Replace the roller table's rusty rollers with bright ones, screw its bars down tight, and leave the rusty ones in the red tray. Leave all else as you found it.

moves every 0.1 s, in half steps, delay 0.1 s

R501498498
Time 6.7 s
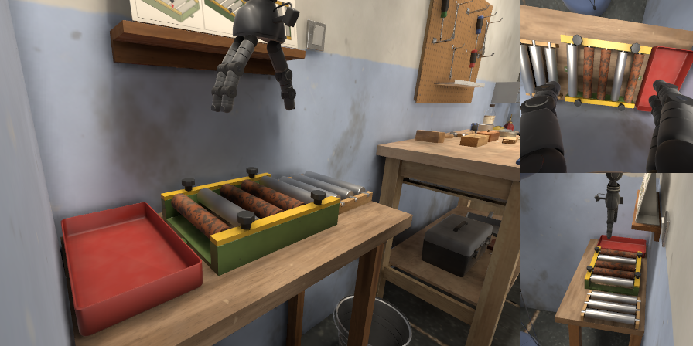C515 R499501394500600500425500433152t500408677i515590678m485590678e591382445

B500502505
B499507519
B497512537
R495500490 B495517552
B494520561
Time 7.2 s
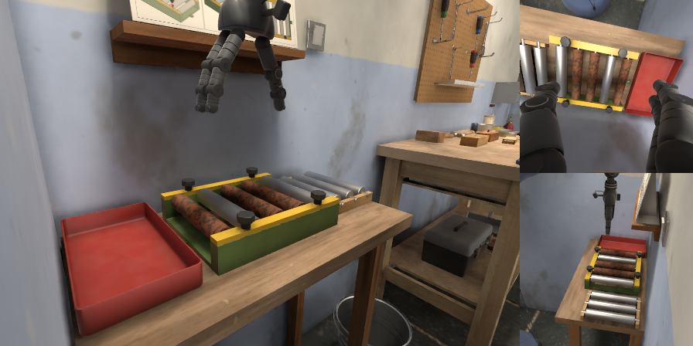C515 R489501375500600499432499426152t500408677i515590678m485590678e575382434

B495521562
B496519557
B496515546
B497510529
hold
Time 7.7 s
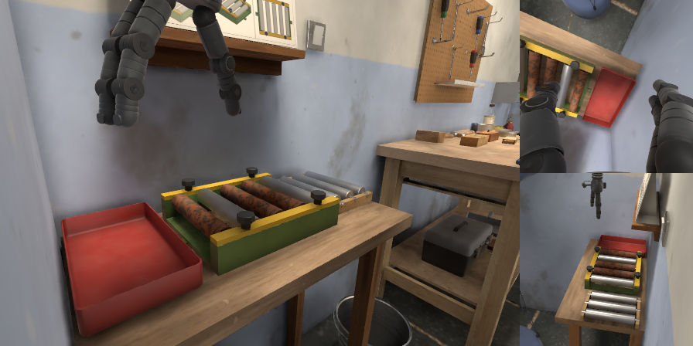C515 R476501336500600500446500416152t500408677i515590678m485590678e550382411

hold
hold
hold
hold
R513510513500514500500t500502500i500498500m500498500
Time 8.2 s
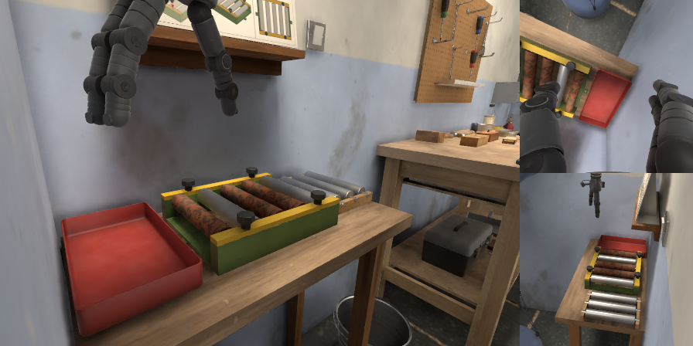C515 R476501336500600500447500415152t500408677i515590678m485590678e550382411

R526522536500532500500t500511500i500489500m500489500
R541538565500550500500t500512500i500488500m500488500
R552548583500562500500t500510499i500489499m500489499e527544589
R558554589500568500500t500508499i500490499m500490499e533548596
R556550584501568498500t500506500i500489500m500489500e533550589
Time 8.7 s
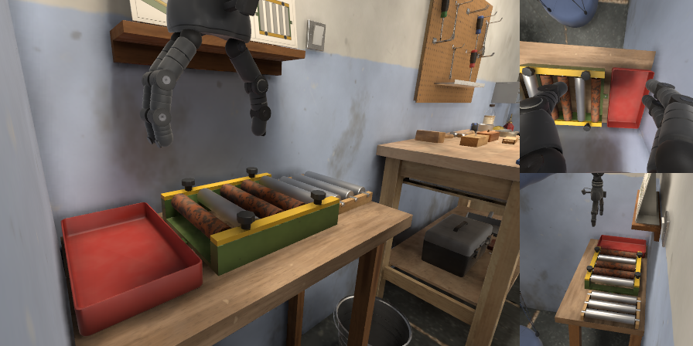C515 R488513355499600499411499454125t500424676i515572678m485572678e556391431

R545550566501556498500t500506500i500488500m500488500e525548570
R531548544503540499500t500507500i500488500m500488500
R516540522503522499500t500507500i500488500m500488500
R506530506t500508500i500488500m500488500
R503516499t500508500i500488500m500488500
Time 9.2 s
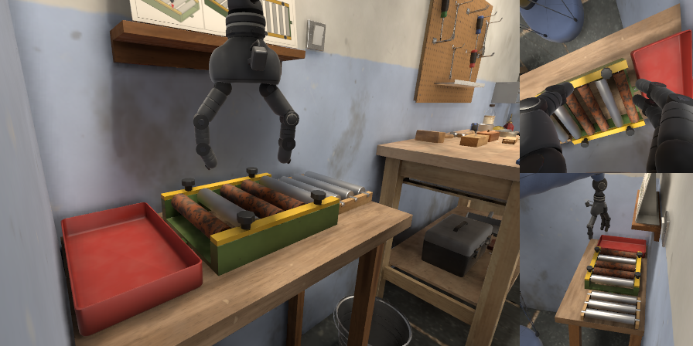C515 R494523364500600500402500478099t500434677i515555678m485555678e560401442

Rt500509500i500488500m500488500
Rt500510500i500488500m500488500
Rt500510500i500488500m500488500
R501498498t500509500i500488500m500488500
Rt500511500i500489500m500489500
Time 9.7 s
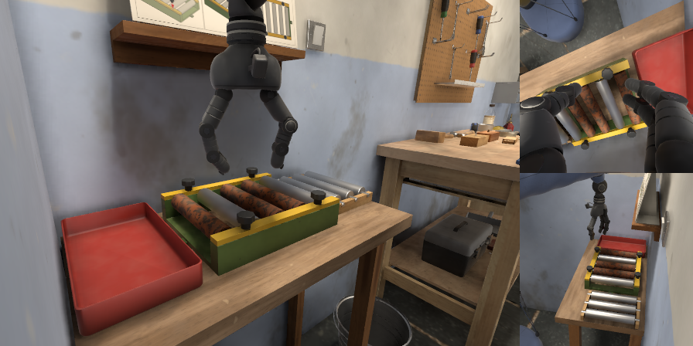C515 R494524364500600500402500478066t500448677i515537678m485537678e560401442

Rt500512500i500495500m500495500
Rt500512500i500496500m500496500
Rt500512500
Rt500503499i500496499m500496499
R499496496t500510497i500490498m500490498
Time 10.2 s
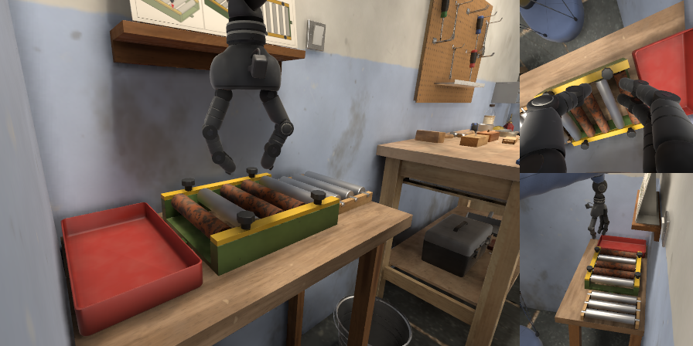C515 R494524364500600500402500478042t500465676i515529678m485529678e560401442

R501496492t500502500i500499500m500499500
Rt500510498i500496499m500496499
Rt500500501i500505501m500505501
Rt500499501
hold
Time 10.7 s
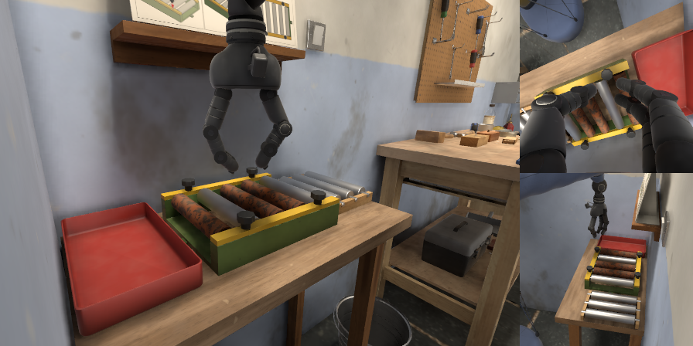C515 R494524364500600500402500478035t500470676i515528678m485528678e559401442

hold
R501496498
Re503504503
Re506508502
hold
R501496496e506510502
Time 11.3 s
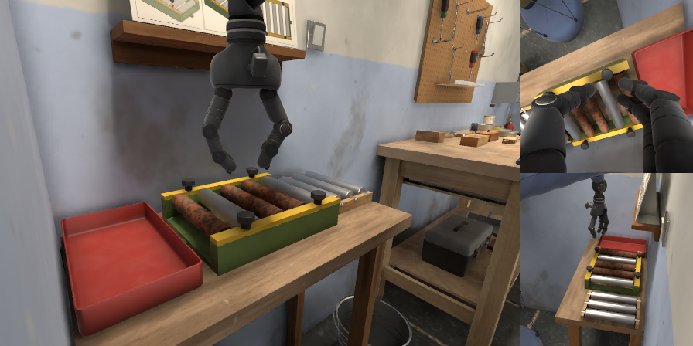C515 R494524364500600500402500478038t500469676i515529678m485529678e560402442

Re508512501
R501500496500500500500e508518501
Re510516501
Re509516499
R501496496e509520499
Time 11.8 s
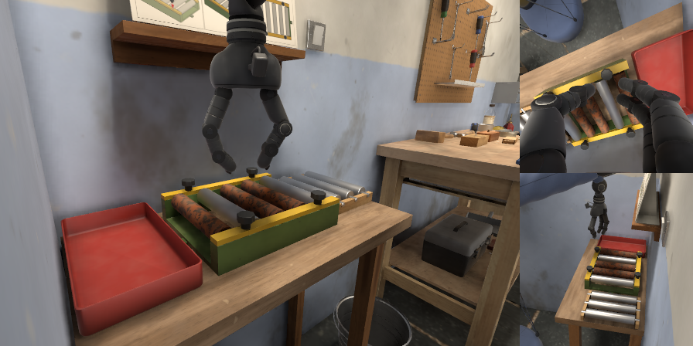C515 R494524364500600500402500478038t500469676i515529678m485529678e563405442

Re509520499
Re511520499
Re511520498
Re511522498
Re511522498
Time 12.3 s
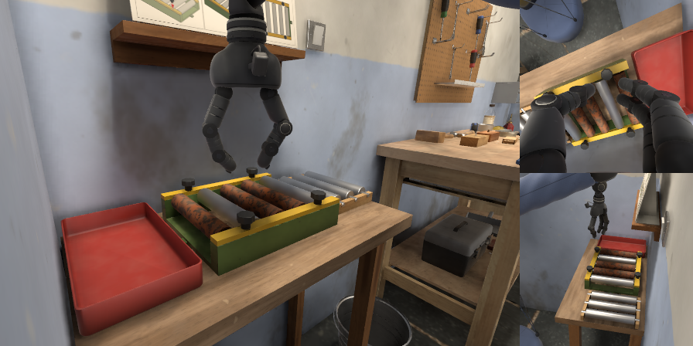C515 R494524364500600500403500478038t500469676i515529678m485529678e566409441

Re511520498
Re510520497
Re510520497
R501498496e510520497
Re510522497
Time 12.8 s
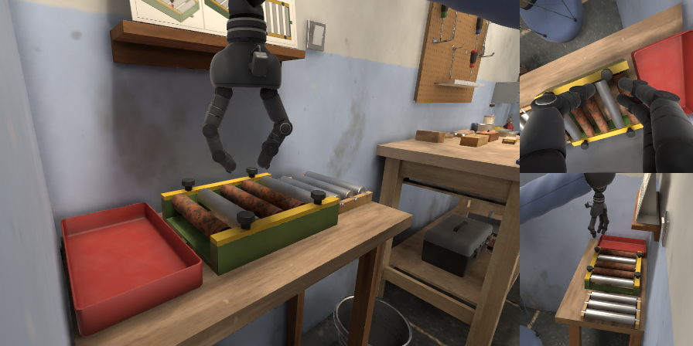C515 R494523364500600500403500478038t500469676i515529678m485529678e569414440

Re510522495
Re511522493
Re510520495
R501500498e506516496
Re503512497
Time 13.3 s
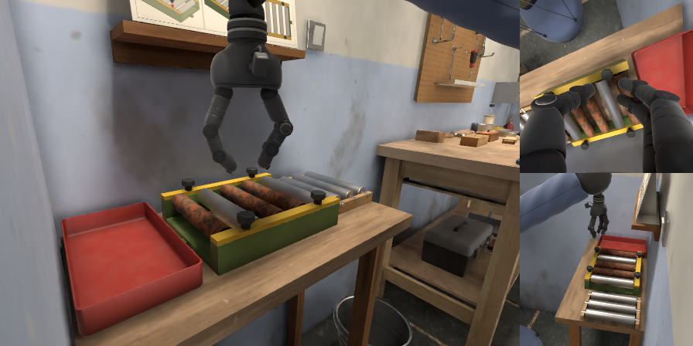C515 R494524364500600500403500478038t500469676i515529678m485529678e572418438

hold
Re500508500
hold
hold
hold
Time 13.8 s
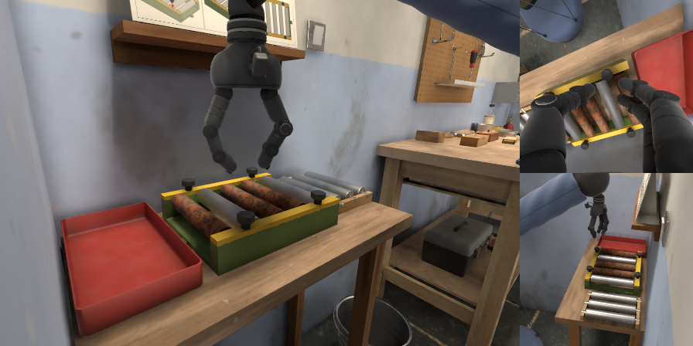C515 R494524364500600500403500478038t500469676i515529678m485529678e572419438

hold
R499522496500510500500e497502497
R500546494500522500500e495498490
R500566494500530500500e492496487
R502574494500534500500e485512495
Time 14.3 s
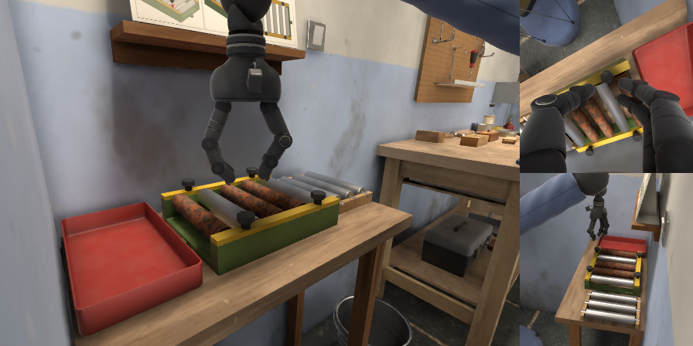C515 R494532363500600500400500491038t500469676i515529678m485529678e571418435

R504570495500526500500e479532506
R501560498499516502500e481540513
R501544498
R501528498t500504500i500496500m500496500
R499516496t500511500i500489500m500489500
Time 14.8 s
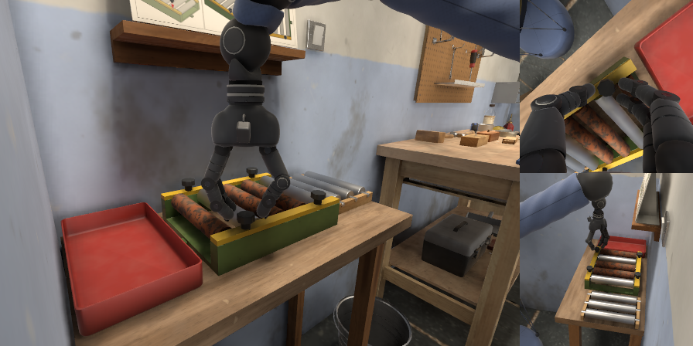C515 R494547363500600500400500505034t500471676i515527678m485527678e567425437

R497506497t500512500i500489500m500489500
R497500497t500503499i500498499m500498499
Rt500510495i500496497m500496497
Rt500520491i500489495m500488495
Rt500527487i500484493m500483493
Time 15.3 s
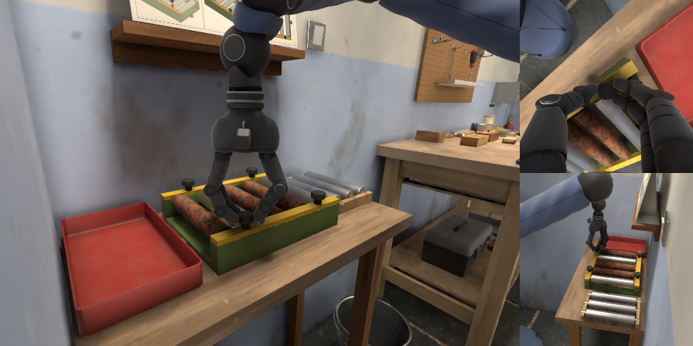C515 R494548363500600500400500505021t500476676i515518676m485519676e566426437

R496498499500494500500t500526488i500486495m500485494
R496498499500458500500t500528488i500485495m500484494
R497496497500422500500e503476484
R497496497499402502500t500527488
R497496497499398502500m500484494e507468479
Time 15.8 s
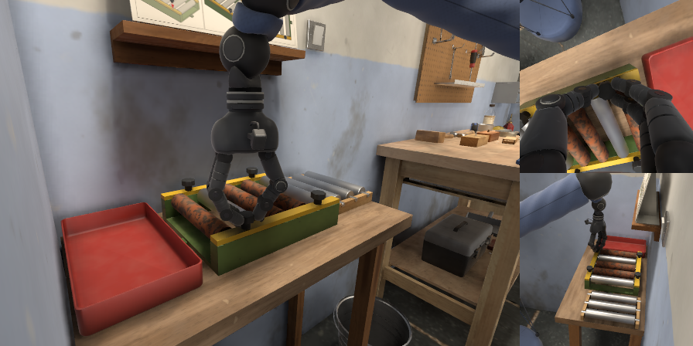C515 R494548363500600500409500459019t500476676i515517676m485518676e567422434

R497496497500398500500
R495498496500398500500e505470474
R496496494499398502500
R497496495499398502500e508470475
R497498495500396500500
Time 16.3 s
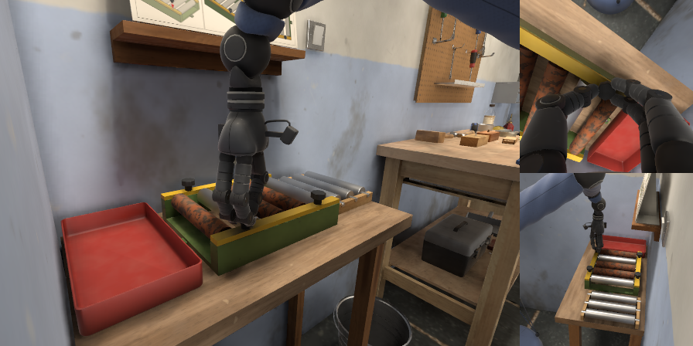C515 R494548363500600500478500402019t500477675i515517676m485518676e569413428

R497498495500396500500e506470470
R497496495499398502500
R497496495499398502500e507470473
R498498493500398500500
R498498493500398500500e503470465
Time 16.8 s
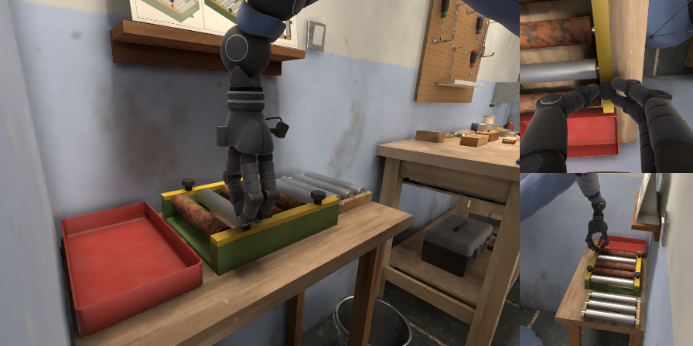C515 R494548363500600500565500424019t500477675i515517676m485518676e571405420

R498498493500398500500
R500498494499398502500e507472467
R500498494498398499500
R500498494500396500500e506474464
R502498494500396500500
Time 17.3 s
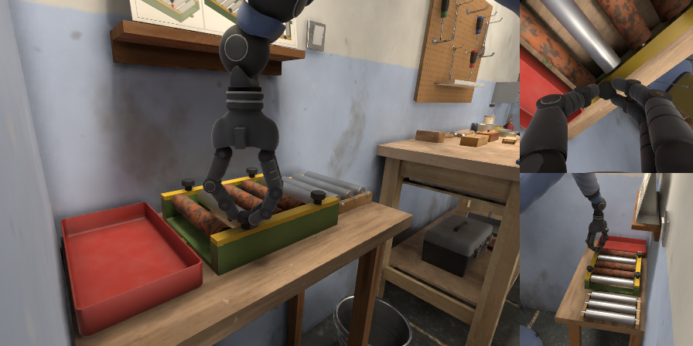C515 R494548363500600500600500507018t500478675i515518676m485519676e573397411

R502498494499396502500t500526489i500484493m500482493e506474458
R501498496498394499500
R501498496500392500500
R501498498500394500500e505478455
R501498498500394500500
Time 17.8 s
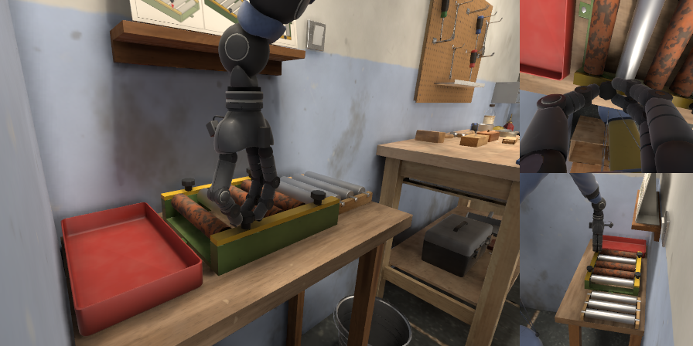C515 R494548363500600500550500586018t500478675i515518676m485519676e575390399

R500498500498394499500e503480453
R500498500498394499500
R498498499500394500500
R498498499500394500500e501486448
R498498499500406500500t500518493i500488496m500487496
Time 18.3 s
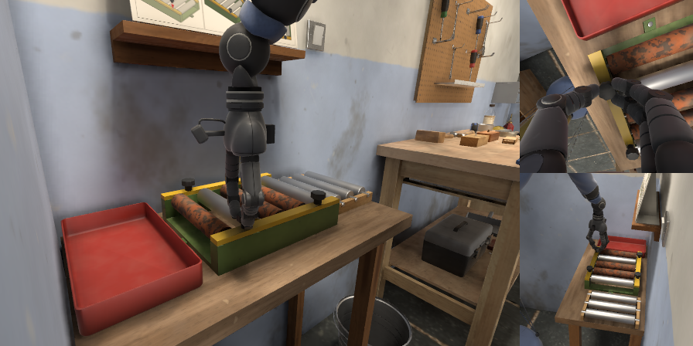C515 R494548363501600500456500590018t500478676i515518676m485519676e576384385

R496498501499448502500t500506498i500497499m500496499
R496498501499496502500t500499500i500501500m500501500e495512534
R498500499500548500500t500498500i500502500m500502500e485540607
R498500499500584500500t500498500i500504500m500504500e478572657
R500498500500602500500t500497499i500506500m500505500e478578645
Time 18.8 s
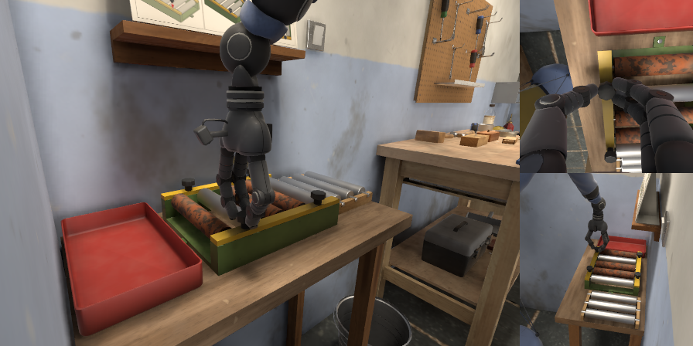C515 R494548363500600499472501596026t500473676i515521676m485523677e575390400

R502496501500604500500t500495500i500508501m500507501
R504496495502604501500t500495500i500507502
R503498492503602499500t500497501
R501498496503602499500i500503501
R500498500500602500500m500501500e490532535
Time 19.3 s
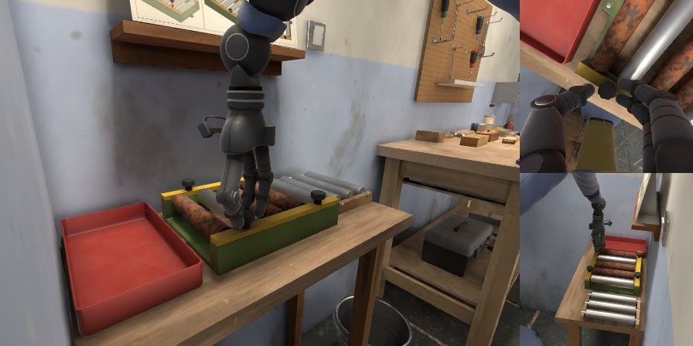C515 R494548363500600500555500584038t500468677i515528678m485529678e572402418

R501498498500600500500t500501500
R501498496502600501500
R501498496502600501500e487534527
R501500496501602498500
R501498498501602498500e489534526
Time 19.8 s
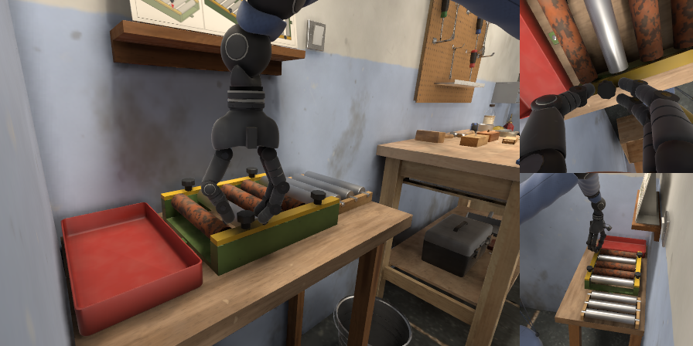C515 R494548363500600500600500506038t500469677i515529678m485529678e570410426

R499498496502600501500
R499498496502600501500
R501498496500600500500e489534521
R501498498500600500500
R501498498500598500500
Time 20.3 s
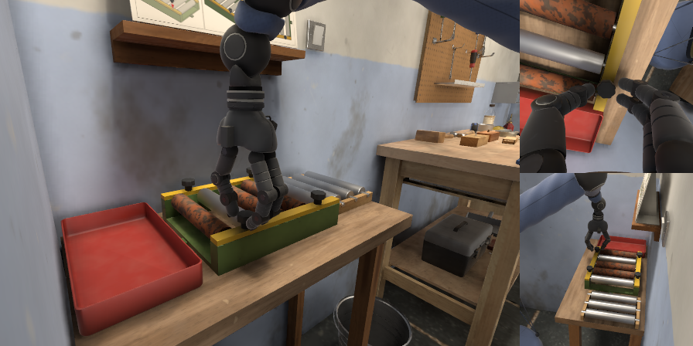C515 R494548363500600500557500418038t500469677i515529678m485529678e569418432

R499500496501594498500e489532515
R499500496501592498500e491514501
R501498496502594501500e495510503
R501496496502598501500
R501498498500600500500e490532516
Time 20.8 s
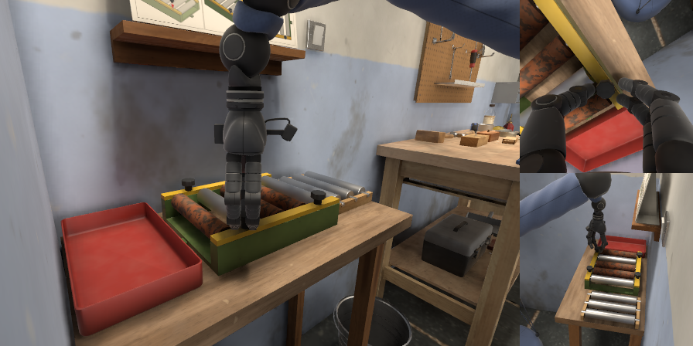C515 R494548363500600500482500402038t500469677i515529678m485529678e567424436

R498500499500600500500
R500498500500600500500
R501498496500600500500e491530514
R501498498503602499500
R499498497503602499500
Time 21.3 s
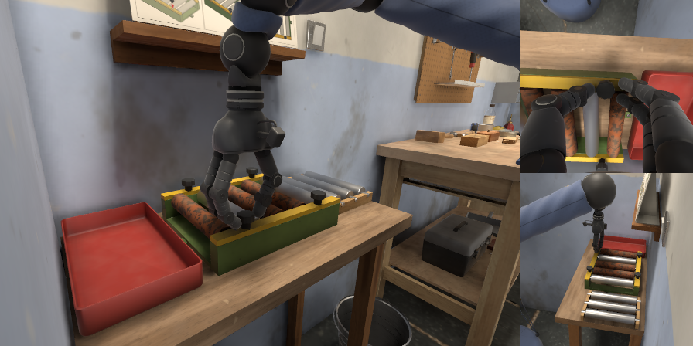C515 R494548363500600500410500456038t500469677i515529678m485529678e565431439

R501500498500590500500t500506500i500494500m500495500e494526511
R501498498500556500500t500512500i500488500m500489500e501502503
R501498496500522500500t500511500m500489500
R499496496500506500500t500503498i500500499m500500499e501494496
Rt500511494i500497497m500497497
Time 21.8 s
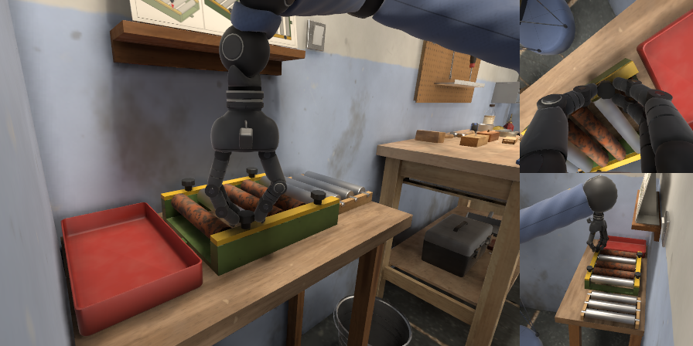C515 R494548363500600500400500500024t500474678i515520678m485520678e565433440

Rt500520490i500490494m500490495
Rt500526488i500485494m500485494
R497496497501486503500
R497494497499450502500t500527488i500484494m500486495
R497494495500418500500e504478489
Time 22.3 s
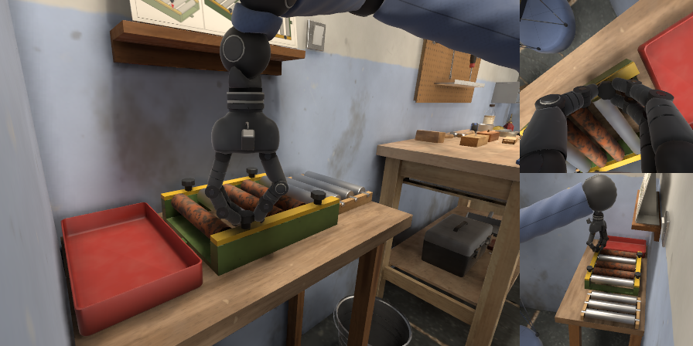C515 R494548363500600500403500477019t500476675i515518675m485518675e565432440

R497494495500402500500
R497494495500400500500e506470483
R497494495499400502500i500485495
R497496495499400502500e508470484
R497494495500398500500
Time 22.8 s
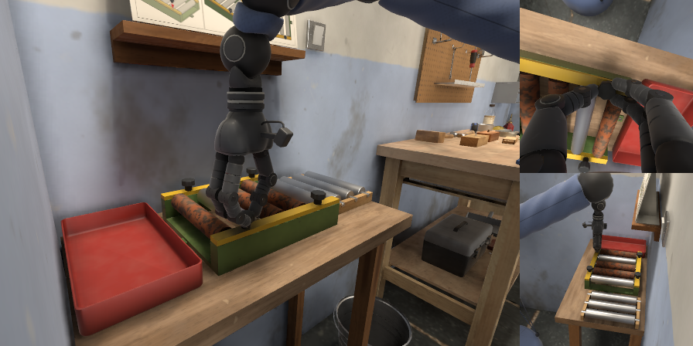C515 R494548363500600500457500410019t500476675i515518676m485518675e567424436

R498496493500396500500
R498496493500394500500e506472481
R500494494500394500500
R500496494500396500500e508468477
R500496494500396500500
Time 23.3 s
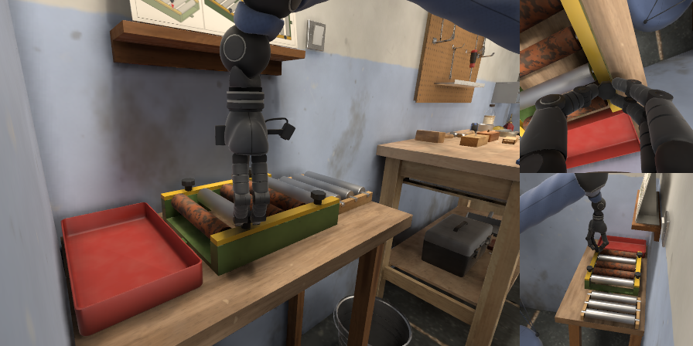C515 R494548363500600500539500408019t500477675i515518676m485518675e569416430

R502496494500394500500e508468475
R502496494500394500500
R502496494500394500500e509468473
R501496496498394499500
R501496496498394499500e508470471
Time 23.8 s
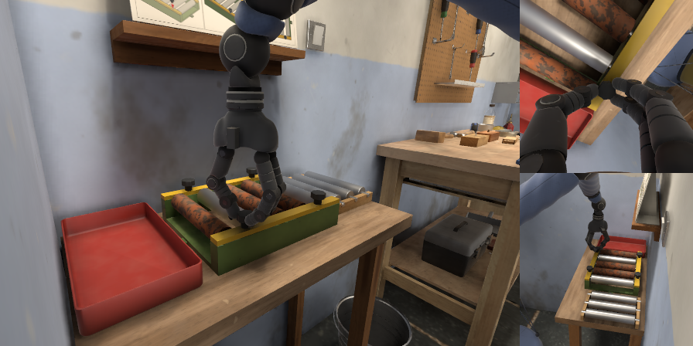C515 R494548363501600500599499488019t500477675i515518676m485518676e571407423

R501496496499396502500
R501496496499396502500t500526489i500483493m500485494e507468467
R501496498500394500500
R501496498500394500500
R501496498500396500500e508474465
